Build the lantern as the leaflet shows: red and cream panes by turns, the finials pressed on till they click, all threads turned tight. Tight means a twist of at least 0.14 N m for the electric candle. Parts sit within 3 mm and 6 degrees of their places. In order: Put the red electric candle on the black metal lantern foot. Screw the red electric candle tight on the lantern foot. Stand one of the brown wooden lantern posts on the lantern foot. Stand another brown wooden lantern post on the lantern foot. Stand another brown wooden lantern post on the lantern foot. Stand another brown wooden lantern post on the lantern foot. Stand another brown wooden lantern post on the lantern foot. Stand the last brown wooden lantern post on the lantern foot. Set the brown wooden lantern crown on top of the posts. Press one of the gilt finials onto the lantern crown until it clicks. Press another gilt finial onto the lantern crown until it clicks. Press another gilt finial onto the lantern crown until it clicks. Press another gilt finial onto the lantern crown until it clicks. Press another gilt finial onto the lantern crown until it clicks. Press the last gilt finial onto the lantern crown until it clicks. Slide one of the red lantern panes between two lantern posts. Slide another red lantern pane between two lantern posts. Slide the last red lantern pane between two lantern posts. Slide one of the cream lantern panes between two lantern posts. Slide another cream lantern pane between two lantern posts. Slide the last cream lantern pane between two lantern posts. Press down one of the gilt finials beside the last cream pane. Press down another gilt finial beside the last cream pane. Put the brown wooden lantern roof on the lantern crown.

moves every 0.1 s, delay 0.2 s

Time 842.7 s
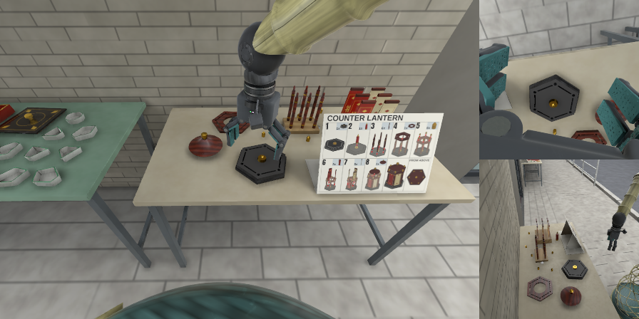C545 R510590351500600499409501542112e572466272 E524544

hold
R500497500
R500491500e500491500
R500484500e500483501
R500478500e500478500
R500474500e500478497
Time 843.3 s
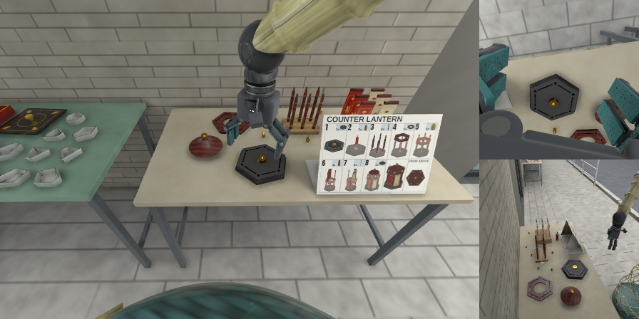C545 R510589351500600499409500542112e573467272 E524544

R500476500e500479498
R500479499e500480500
R499481500e500480501
R499480500e500480500
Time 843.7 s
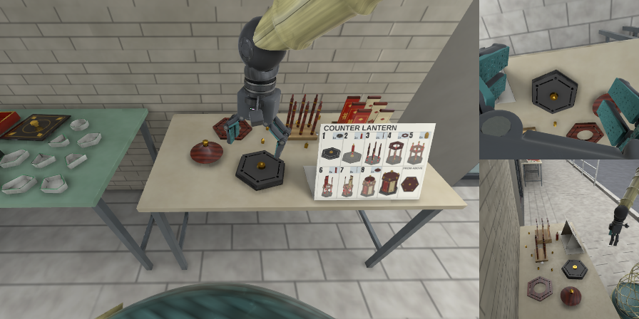C545 R510588351500600499409501542112e573465272 E524544

R500480500e500480500
R500484500e499481503
R500493500e499488504
hold
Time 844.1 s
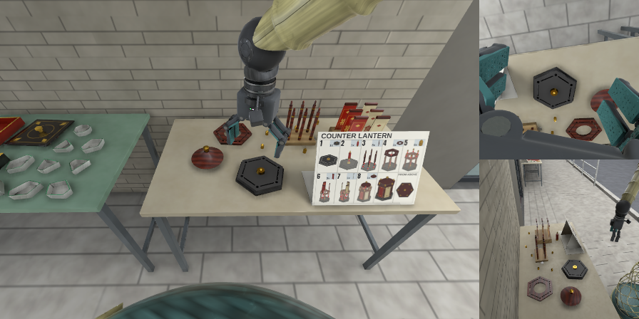C545 R510589351500600499409500542112e573466272 E524544

hold
hold
hold
hold
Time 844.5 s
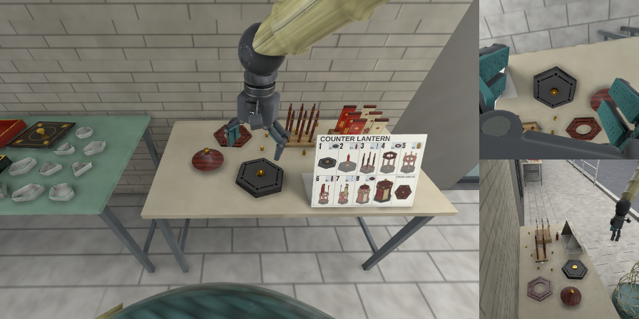C545 R510590351500600499409501542112e572466273 E524544

B505500503
B515500509
B526500516
B537501523
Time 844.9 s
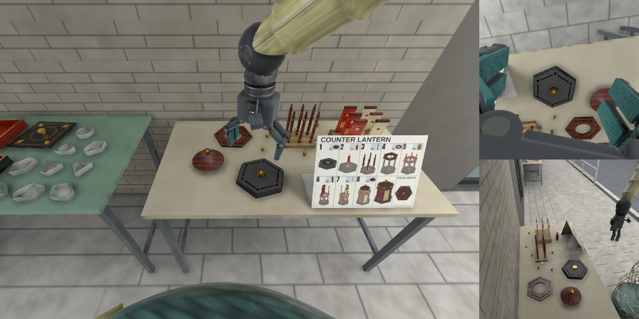C544 R510589351500600500409500542112e573466274 E524544

R500501503 B547501530
B554502533
B558502536
R499500500 B561502536
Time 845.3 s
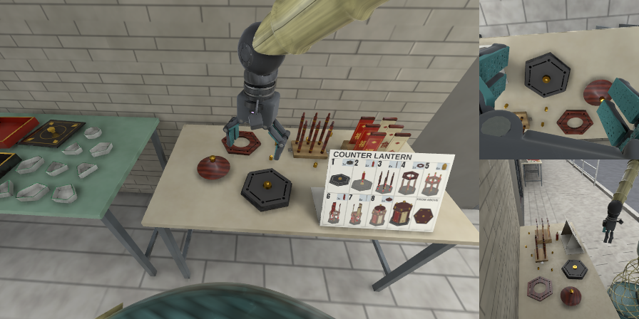C545 R510590351500600499409500542112e572466273 E524544

B561502537
B558502535
B552502531
B544501526
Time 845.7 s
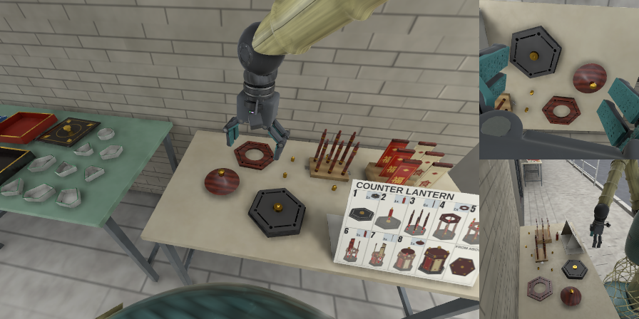C545 R510590351500600499409501542112e572466272 E524544

B534501520
B522501514
R500498497 B511500506
hold
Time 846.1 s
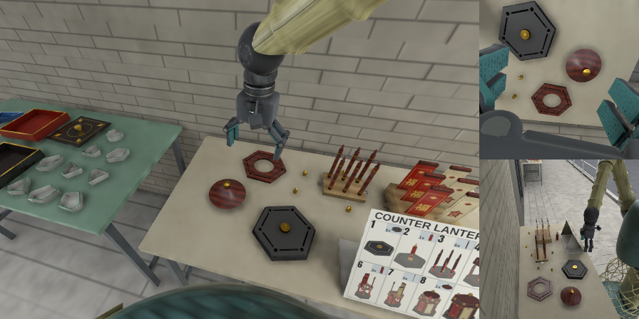C545 R510590350500600499409501542112e572466272 E524544

hold
hold
hold
hold
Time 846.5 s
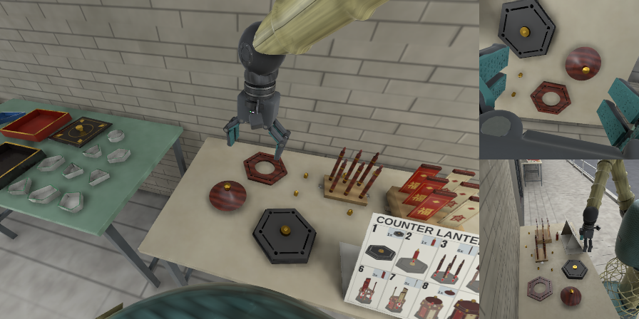C545 R510590351500600499409500542112e573466273 E524544

hold
E499500
E486498
E459494
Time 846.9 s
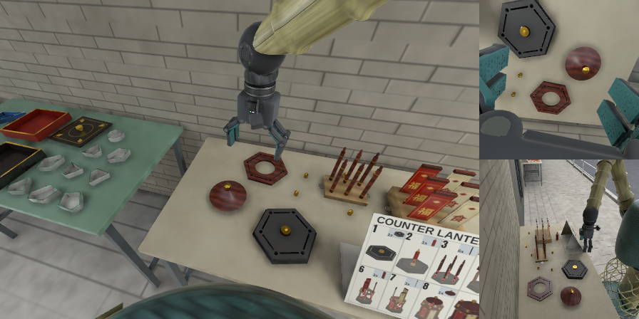C545 R510590351500600499409501542112e573466273 E524544

E429490
E410487
E411488
E435491
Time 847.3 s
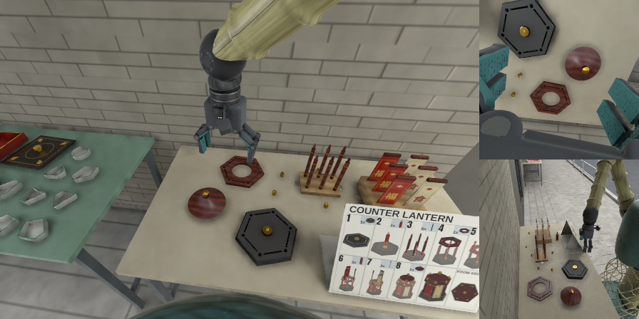C542 R473591348500600499401501513112e556467292 E507542

hold
hold
hold
hold
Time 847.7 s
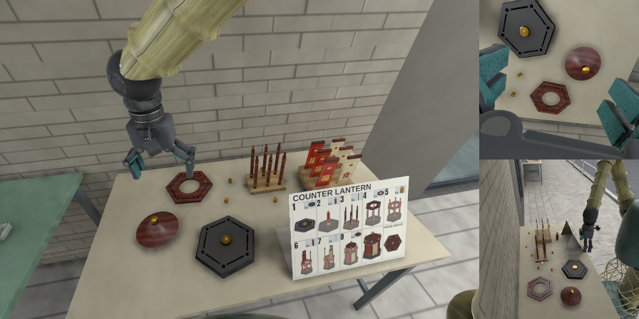C541 R454591342501600500400501497112e544467301 E497540

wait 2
R502500501
R516501504
R531502509
R543502512e534499500
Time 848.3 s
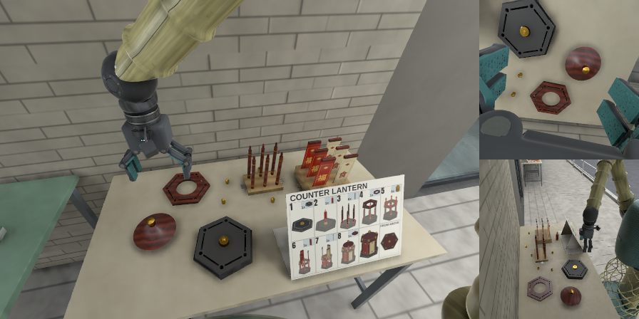C541 R454591342501600500400501496112e547467301 E497540

R549502514500501500500e540500500
R551503514e541501498
R551503514e540502497
R552503515500501499500e540503496
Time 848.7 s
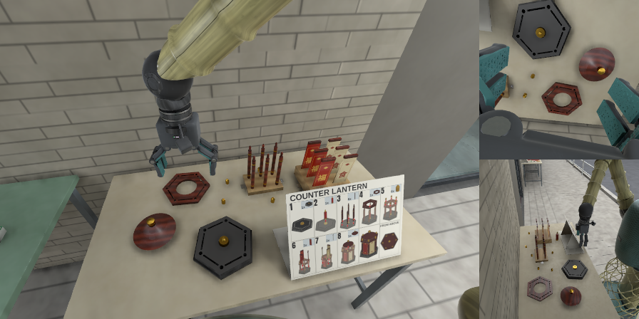C541 R474592348500600499400500497112e563467300 E497540

R552503515e539504495
R552503515e538505494
R552503515e538505493
R551503514501501499500e537506493
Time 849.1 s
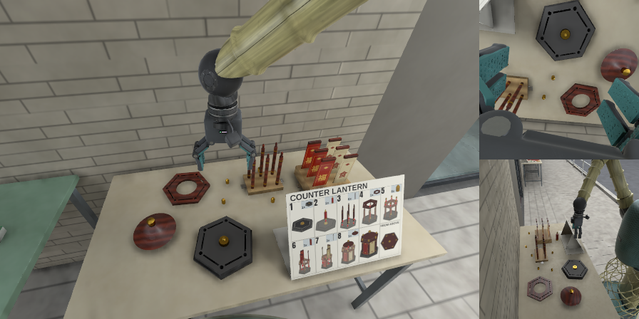C541 R497594354500600499400500498112e582469298 E497540

R551503515e537507492
R551503515500501499500e536509491
R551503515e535510490
R551502515e534510489
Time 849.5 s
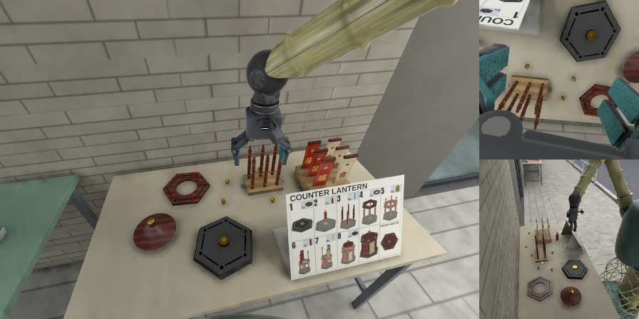C541 R520596360500600499400500499112e599473295 E497540

R551502515e533511489
R551502515501501499500e532512489
R551503515e531512489
R551503515500501499500e529513489
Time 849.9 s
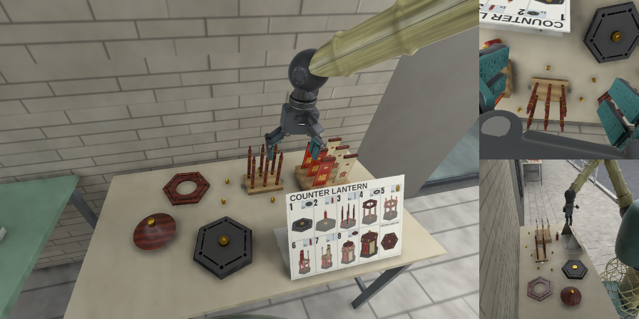C541 R542597366499600499400499499112e615479290 E497540

R551503515e527514490
R551502516e526514489
R551502515e525514490
R552502515501501499500e524515490
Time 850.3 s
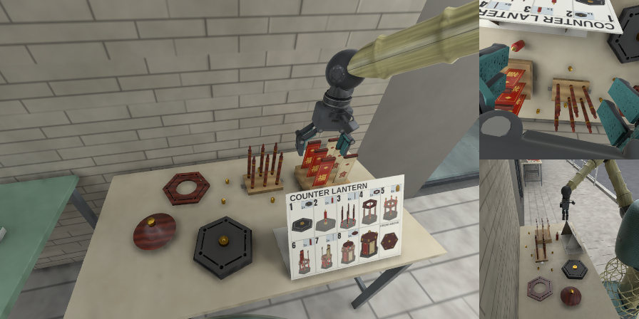C541 R568599373499600499400499500112e629486285 E497540

R552502515e522515491
R551502515500501499500e520515492
R551502516e518515494
R549502515e516515495
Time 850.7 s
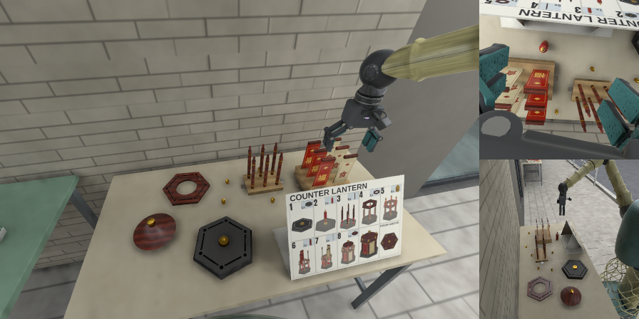C541 R588600379499600499400499501112e640494281 E497540

R546502513501501498500e514513495
R536501511e510510497
R525500508e506506499
R512499504
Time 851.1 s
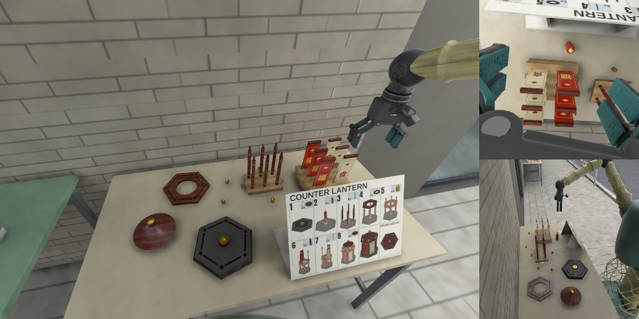C541 R611602385499600500400499502112e647500279 E497540

hold
hold
hold
hold
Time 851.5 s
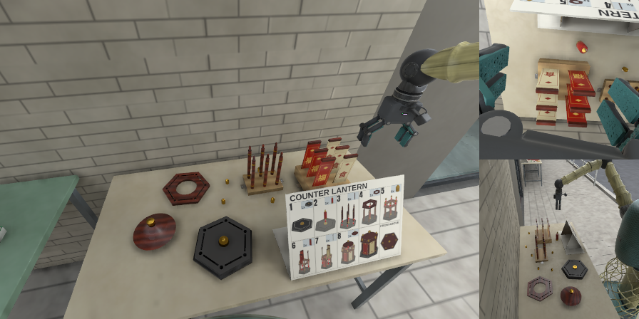C541 R614602386500600500400500502112e648501279 E497540

hold
hold
R499499501
hold
R499499500
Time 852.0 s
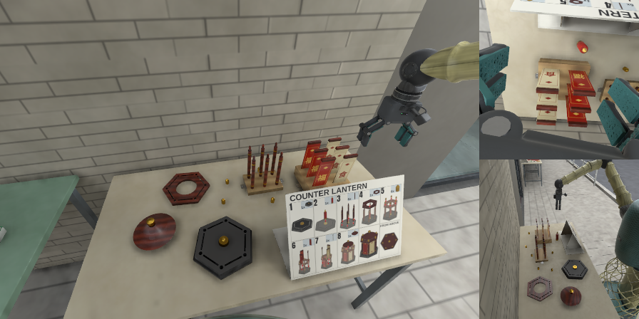C541 R614602386500600500400500502112e647501279 E497540

hold
hold
R492514500500493500460
R484530500500486500460e502512515
R478542500499482500460e502516521
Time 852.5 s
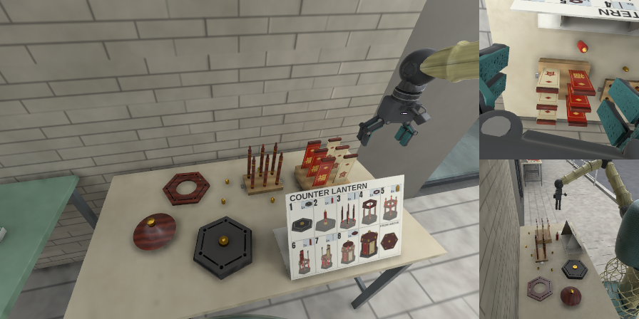C541 R613604386500600500400500498112e647501280 E497540

R476546500500479500500e501517524
R474547500501478500500e499518525
R474547499501478501500e498519526
R474547499500478501460e496519528
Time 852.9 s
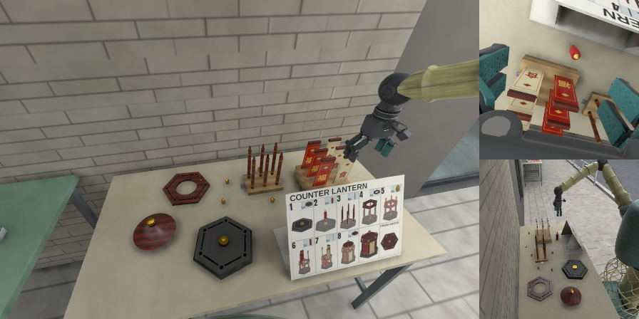C541 R603624386501600499405501468110e647508291 E497540

R476546500500479500462e495519528
R483545500501480500500
R491542500501482501500
R497534499501488501500
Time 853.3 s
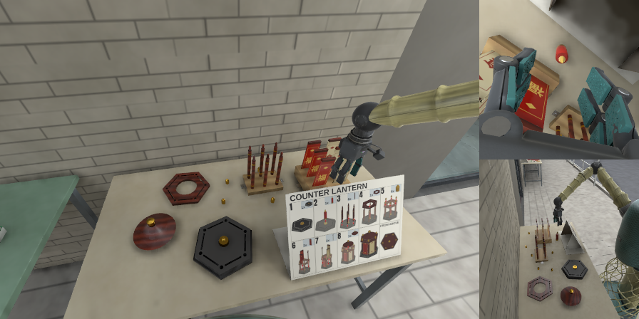C541 R594642386501600499419500442054e644517303 E497540

R499526499501494501500
R499513500e502509505
R500503500
hold
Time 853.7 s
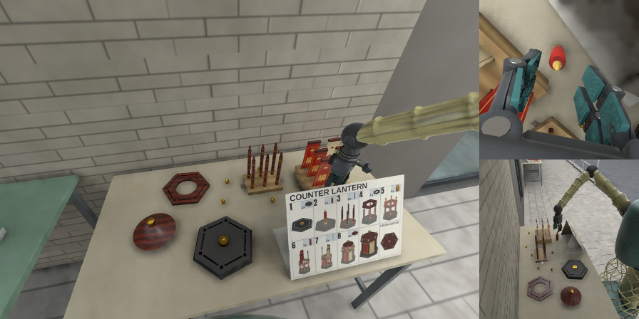C541 R592656386500600499429499430054e644522309 E497540

hold
R500512500
R500525500
R500532500e496515515
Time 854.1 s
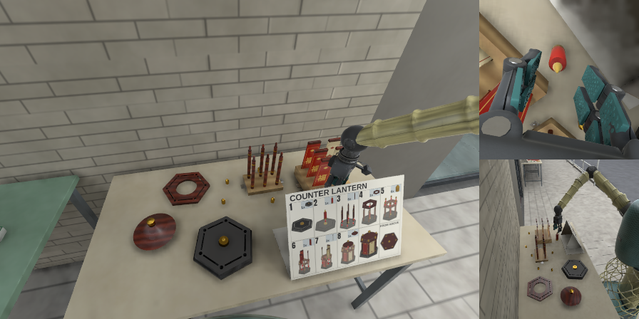C541 R593657386500600500428500430054e644523310 E497540

R500532500e496516515
R500528500e495514514
R499521500e496511511
R499511499
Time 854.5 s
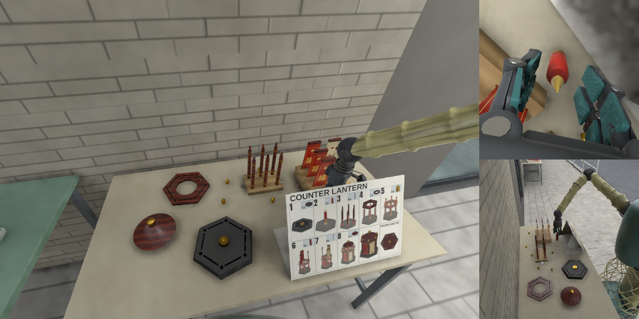C541 R593671386500600499428499430054e642530316 E497540

R499503499
hold
R500499500500500500460
R500499500500500500460
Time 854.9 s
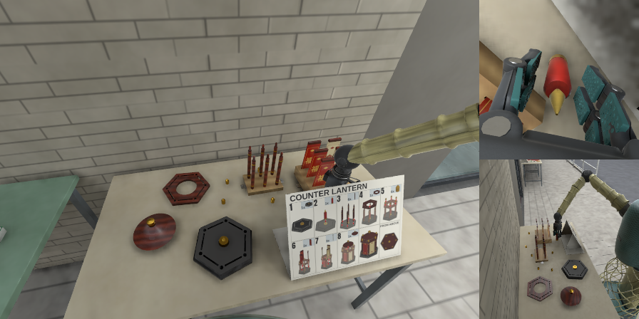C541 R593675386500600500428500430054e641531318 E497540

R499499500500500500460
R499500500500500500460
hold
hold
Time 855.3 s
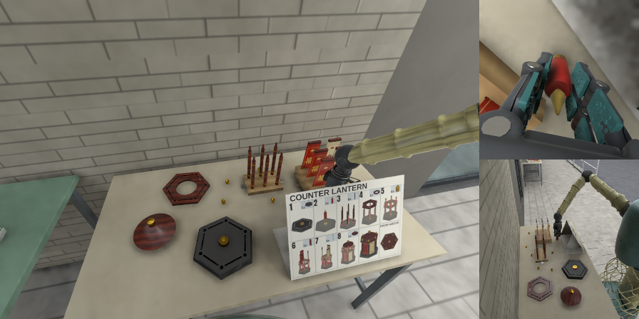C541 R593675386500600500428500430026e641531318 E497540

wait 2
R500487500500495500500
R499473500500488499500
R492464500500481499500e507489485
R485463501500475500500
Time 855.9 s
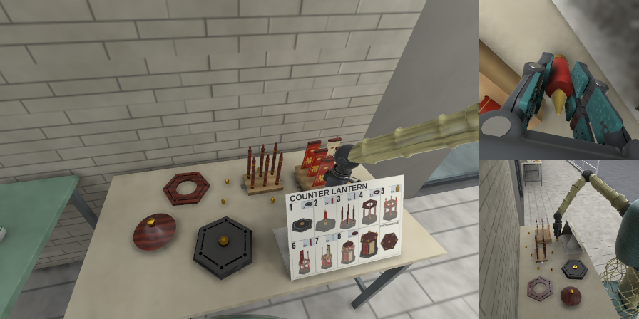C541 R593670386500600500435500424026e642529315 E497540

R475470502500472500500
R466478502500472500500
R460487501500472499500e486496513
R458491498500472500500
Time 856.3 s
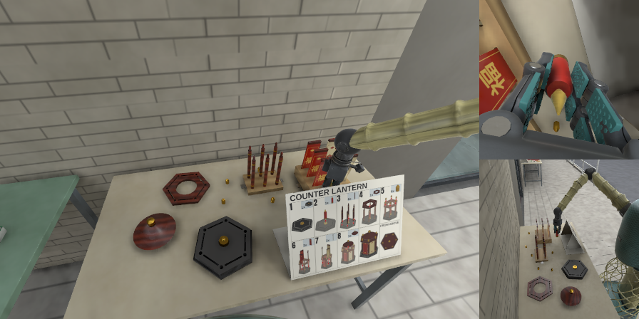C541 R585657387500600500465500406026e641524313 E497540

R458493494500472500500
R459493492500472500500e484497514
R459494490500473500500e486500513
R459494488500473501500
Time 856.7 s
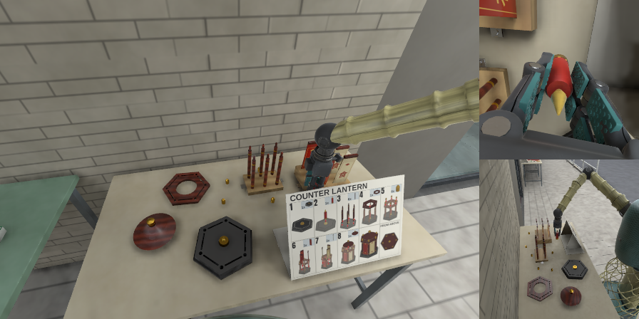C541 R567653386501600500508500400026e634523320 E497540

R460493486500472501500
R462493483500472500500
R462493482500473500500e485499511
R462494480499473501500
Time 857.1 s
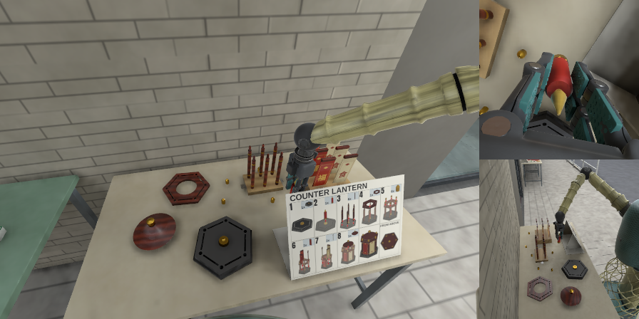C541 R549650380501600500549500413026e626521325 E497540

R464494480499472501500
R464493479500472500500
R464493478500472500500e483498511
R464494477500472500500e483500511
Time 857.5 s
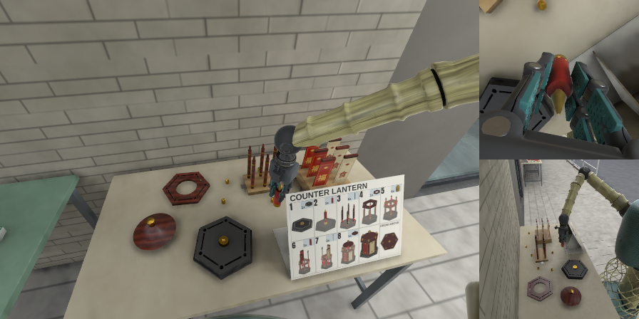C541 R532648372500600500581499441026e618519330 E497540

R465494478500473501500e480500511
R465494478500473501500e478499511
R463493478500472501500e477497511
R463493478500472500500e476499512
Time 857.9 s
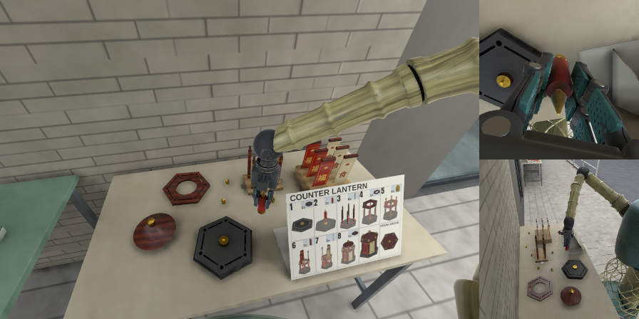C541 R516645363500600500598500481026e609518335 E497540

R464494479500472500500
R464498480499472500500
R465507482499473500500e470508517
R467516485500473501500e470515519
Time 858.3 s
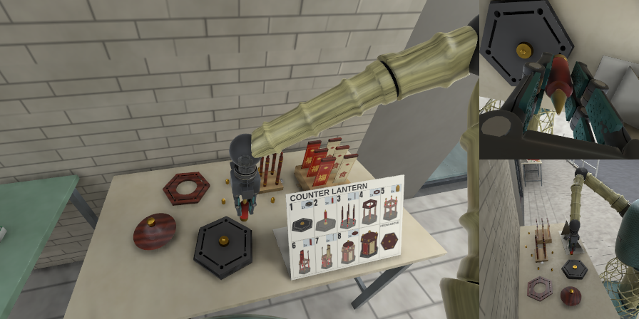C541 R498642352501600500596499529026e597518341 E497540

R474526489500473501500e474520519
R483531492500476501500e479523517
R492529496500483501500e486520513
R497522499500491501500e492514508
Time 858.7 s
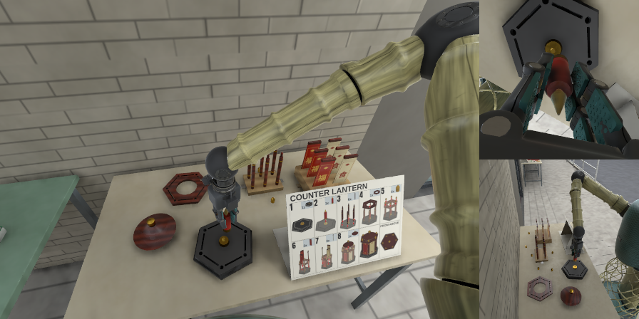C541 R487653347501600499576500565026e585526349 E497540

R500512500500496500500e497508504
Re499503501
hold
hold
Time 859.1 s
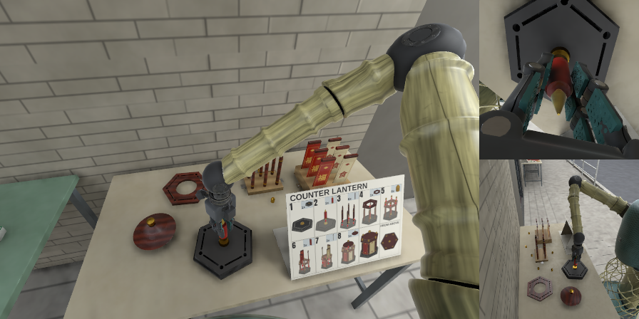C541 R486659347500600499570500571026e582530352 E497540

R499505500
R499511500
R499512500
R500510500
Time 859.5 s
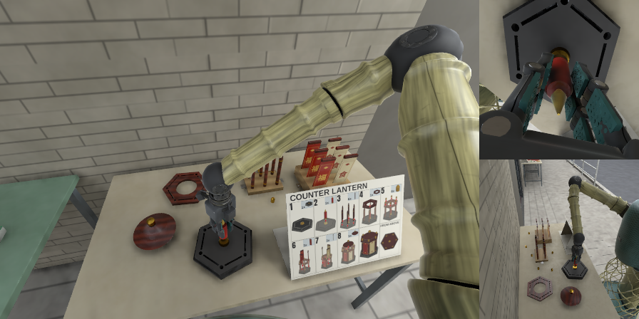C541 R486661347500600499570500571026e581531353 E497540

hold
R500503499
hold
hold
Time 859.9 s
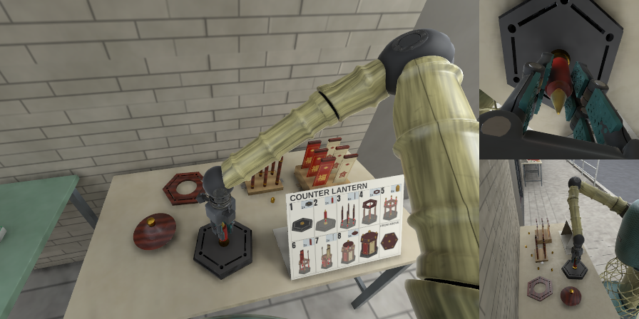C541 R486663347500600500570500571026e580532353 E497540

R500503499500521500500e500502501
R500503499500543500500
R500503499499550500500e477475494
R500503499499551500500e470467491
R499503499500552499500
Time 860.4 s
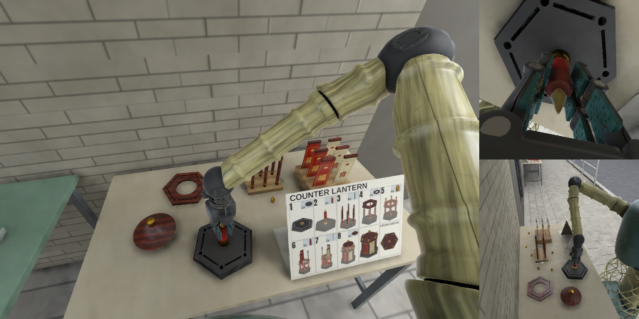C541 R486663347499600499596501528026e576527352 E497540

R500503499500552499500e482486495
R500503499499552500500
R500503499499553500500e486489496
R499503499499552500500e485489496
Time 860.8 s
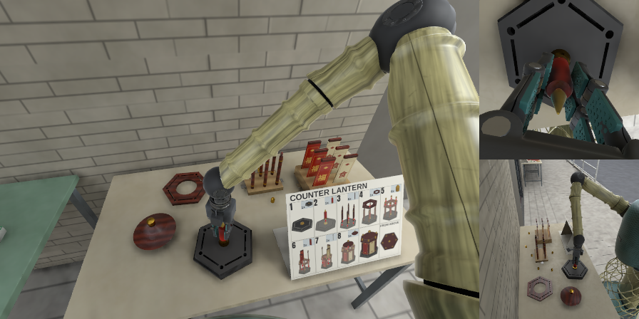C541 R486663347500600500587500451026e568518349 E497540

R499503499499552500500e484490496
R499503499499552500500
R499503499499552500500e480488494
R499503499499553499500
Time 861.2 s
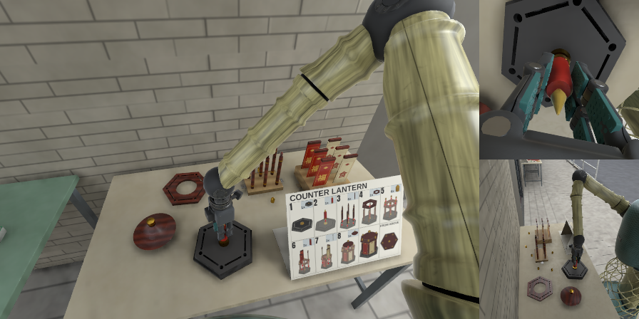C541 R486663347499600500526500403026e562512347 E497540

R499503499499554499500e475486491
R499503499499555500500
R499503499499555500500e470484488
R499503499499555500500
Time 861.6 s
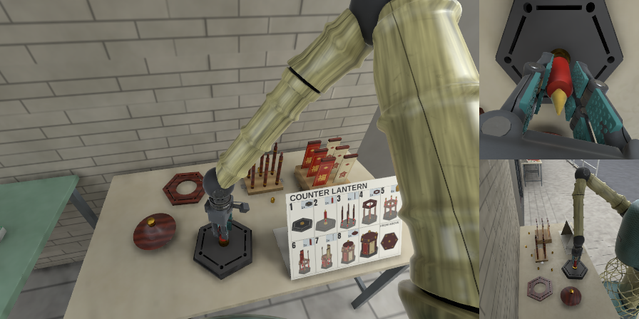C541 R486663347500600500448500415026e552505342 E497540

R499503499499554500500e464484485
R499503499499555499500
R500503499499555499500e461487482
R500503499499555500500
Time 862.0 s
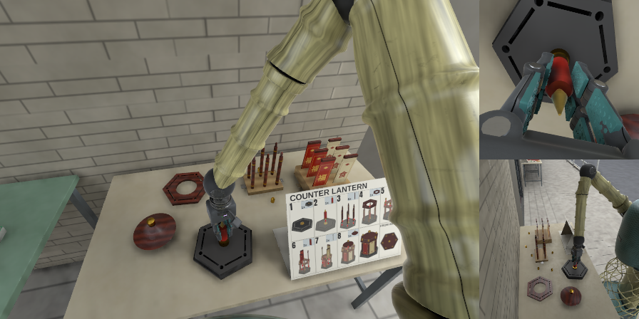C541 R486663347500600500402500481026e537497335 E497540

R500503499500555500500
R500503499500555499500e463493483
R500503499500555499500
R500503499499555499500
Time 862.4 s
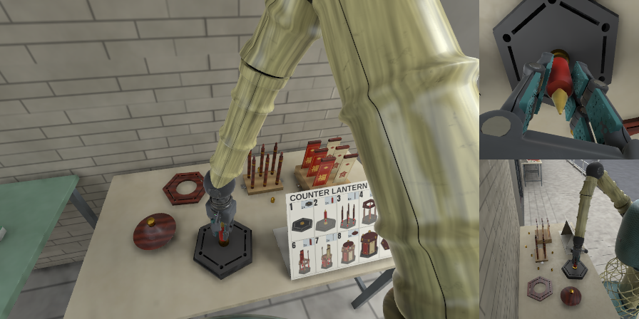C541 R486663347499600500427500568026e523493328 E497540

R500503499499555499500
R500503499500546499500
R500503499500525499500
hold
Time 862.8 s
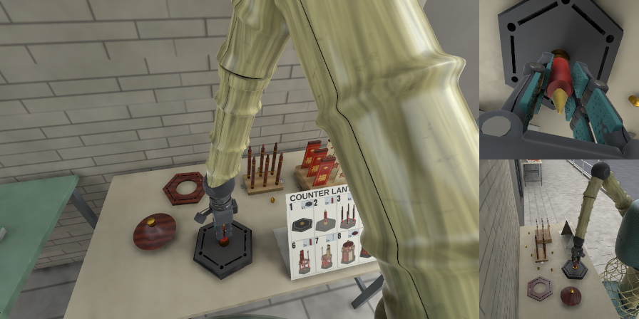C541 R486663347500600500490500600025e512491321 E497540

hold
R500503499500500500512
hold
R500502500
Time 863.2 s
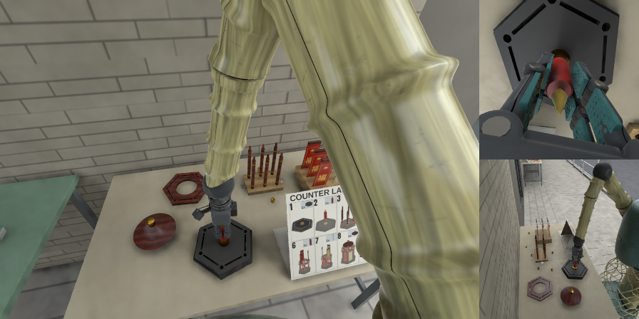C541 R486663347500600500492500600030e510491321 E497540

hold
R500499500500499500500
R500500500500480500500e512501507
R500500500500456500500
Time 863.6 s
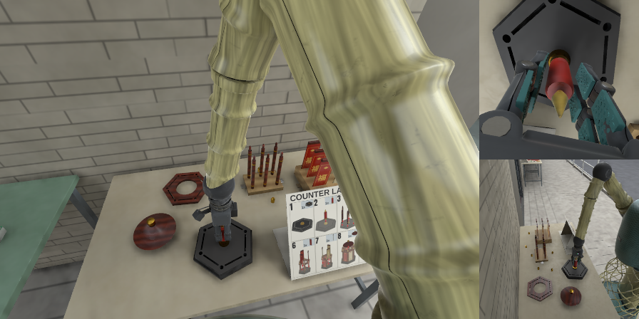C541 R486664347500600500487500599038e510491321 E497540

R500500500500445500500
R500500499500443500500e528505516
R499499499500442500500
R500500500500442500500e535509520
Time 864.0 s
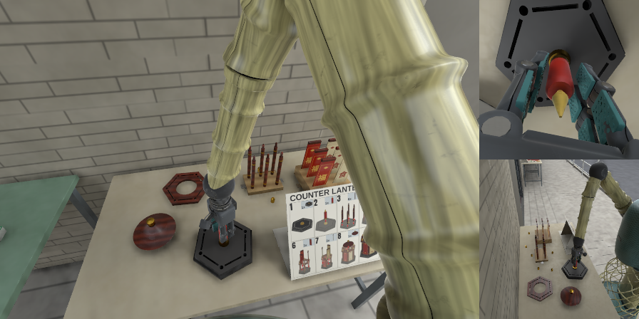C541 R486664347500600500418500557038e521493327 E497540

R500500501500442500500
R500500500500442500500e540515521
R500500500501443500500e541517520
R500500500501443501500
